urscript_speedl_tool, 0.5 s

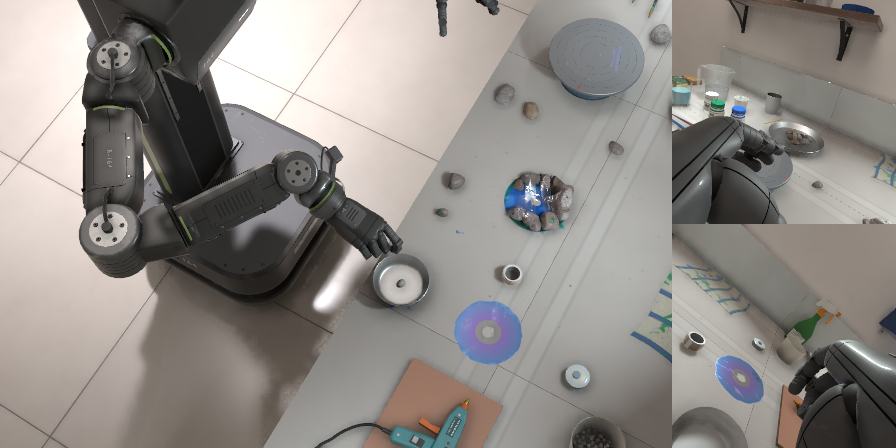R -9 1353 610, 28 94 -17, 78 -33 -53, 31, tips 13 9 93, 13 68 92, 5 37 63, -8 33 56, -18 32 51. L 156 1266 1001, 36 55 -75, -92 10 -37, 81, tips 13 10 103, 18 -89 104, 3 -89 105, -11 -90 102, -24 -88 86. Camera 1494, -5 90 43, 100 6 0

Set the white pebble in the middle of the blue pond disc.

speedl(in_tool([0.000, -0.012, 0.067, 0.10, 0.00, 0.00]), a=5) # right
rq_move(200) # right
set_thumb([0.001, 0.009, 0.002]) # right
set_index([0.001, -0.014, 0.000]) # right
set_middle([0.000, 0.000, 0.000]) # right
set_ring([0.000, 0.000, 0.000]) # right
set_little([0.000, 0.000, 0.000]) # right
speedl(in_tool([0.000, 0.000, 0.000, 0.00, 0.00, 0.00]), a=5) # left
rq_move(0) # left
set_thumb([0.000, 0.000, 0.000]) # left
set_index([0.000, 0.000, 0.000]) # left
set_middle([0.000, 0.000, 0.000]) # left
set_ring([0.000, 0.000, 0.000]) # left
set_little([0.000, 0.000, 0.000]) # left
